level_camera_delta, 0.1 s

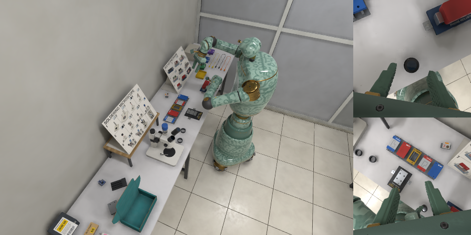R 154 1032 1435, -34 93 -13, -37 0 93, 46. L 307 1334 1492, -16 94 30, 88 0 48, 54. Base. Camera 1443, 1 75 67, 100 -1 0

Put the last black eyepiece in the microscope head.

R500500500500500500500 L501508499500500500500
